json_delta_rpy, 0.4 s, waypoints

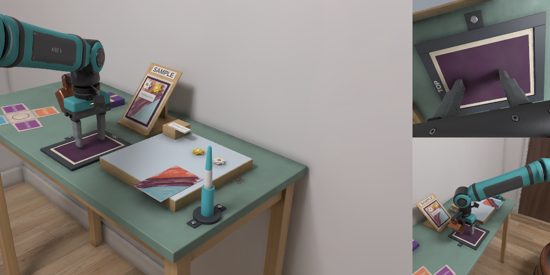R 662 480 -1, -1 0 -100, -99 -12 1, 58. Camera 200 -511 514, 60 68 -43, 76 -65 4

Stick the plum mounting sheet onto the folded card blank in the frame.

{"arm": {"position": {"x": 8.6, "y": 0.6, "z": -10.0}, "rotation": {"roll": 0.0, "pitch": -0.9, "yaw": -0.1}}}
